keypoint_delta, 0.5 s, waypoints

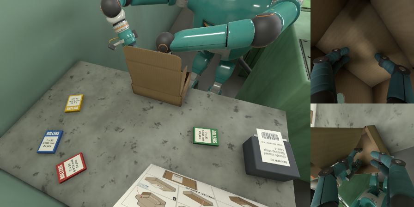R -90 444 528, 36 86 -35, -50 50 71, 40, tips 0 -30 146, 12 28 147, -12 27 147. L 22 559 501, 1 100 1, -92 1 -39, 60, tips 0 39 145, 12 -39 146, -12 -39 146. Base. Camera 1378, -4 81 58, 100 5 0

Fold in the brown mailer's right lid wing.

R494491530491512505477509522t500495500i500505500m500505500 L509453504491500501507501498t500505501i500498501m500496501 B500500500
